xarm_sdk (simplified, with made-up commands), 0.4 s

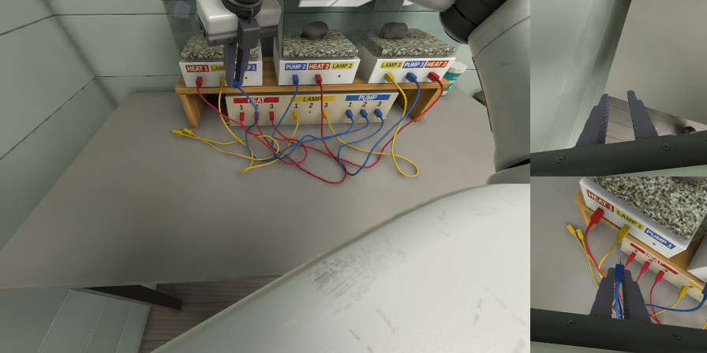R 584 -180 211, 46 1 -89, 3 -100 0, 13. L 416 380 215, 38 0 -93, 0 -100 0, 30. Base. Head -27 51. Camera 138 -35 416, 56 -29 -78, -45 -89 0
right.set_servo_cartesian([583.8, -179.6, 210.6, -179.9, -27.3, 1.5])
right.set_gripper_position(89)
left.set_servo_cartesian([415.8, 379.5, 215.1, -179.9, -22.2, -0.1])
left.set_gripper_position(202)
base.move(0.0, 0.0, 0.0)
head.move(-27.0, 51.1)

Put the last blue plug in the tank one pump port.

right.set_servo_cartesian([614.0, -219.1, 194.6, -179.9, -27.6, -15.9])
right.set_gripper_position(3)
left.set_servo_cartesian([415.9, 379.5, 215.4, -179.9, -22.2, -0.1])
base.move(-0.2, 0.1, 0.0)
